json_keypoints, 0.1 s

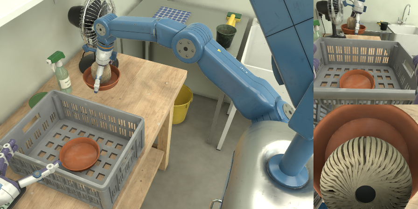R 733 -329 190, 19 5 -98, 25 -97 0, 126, tips 0 -80 142, 12 81 142, -12 81 142. L 679 116 270, -3 -100 -8, -100 3 2, 126, tips 0 75 145, 12 -74 147, -12 -74 147. Camera 231 389 893, 24 -66 -71, -93 -37 3
{"right": {"points": [709.8, -334.5, 308.0, 715.0, -258.3, 190.1, 751.4, -399.8, 190.7], "thumb": [0.0, -80.0, 142.1], "index": [11.5, 80.5, 142.3], "middle": [-11.5, 80.8, 141.6]}, "left": {"points": [683.4, 235.6, 279.9, 606.2, 118.5, 271.6, 752.2, 113.7, 268.9], "thumb": [0.0, 75.1, 145.5], "index": [11.5, -74.1, 146.5], "middle": [-11.5, -74.1, 146.5]}}

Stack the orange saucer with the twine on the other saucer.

{"right": {"points": [703.5, -290.0, 333.5, 701.5, -213.1, 216.0, 747.8, -351.6, 215.3], "thumb": [0.0, -49.2, 150.5], "index": [11.5, 53.5, 150.3], "middle": [-11.5, 58.5, 149.2]}, "left": {"points": [682.8, 236.5, 280.5, 605.8, 119.3, 272.1, 751.8, 114.6, 269.7]}}
